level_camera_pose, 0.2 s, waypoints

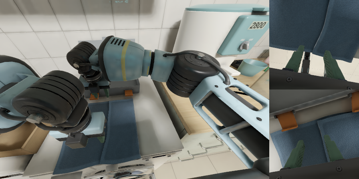R -162 322 306, -2 99 15, 99 1 10, 44. L -136 323 104, 0 100 -1, 99 0 11, 44. Base. Head -7 43. Camera 426, 0 68 73, 100 0 0
R459581326498599515599501510044 L466581276500600499599500511044 B500500500 E500500

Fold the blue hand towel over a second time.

B500502500
